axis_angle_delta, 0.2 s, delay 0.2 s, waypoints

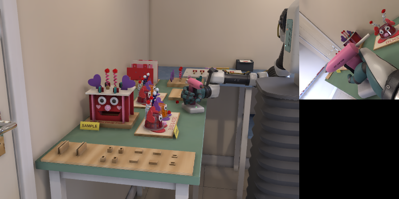R 411 -158 80, -8 100 -5, 99 8 11, 6, tips -2 20 120, 20 39 106, 5 42 107, -9 30 81, -20 34 85. Base. Camera 334 1191 434, 18 -95 -27, -98 -19 0

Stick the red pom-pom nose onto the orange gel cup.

position: 0.4 -5.3 0.6; rotation: 0.91 -0.26 -0.31 0.1; gripper: 7.1; thumb: 1.6 -1.7 0.4; index: 0.1 5.0 1.9; middle: -0.1 4.7 1.8; ring: -0.3 5.6 3.9; little: -0.9 5.7 2.4
base: 0.0 0.0 0.0
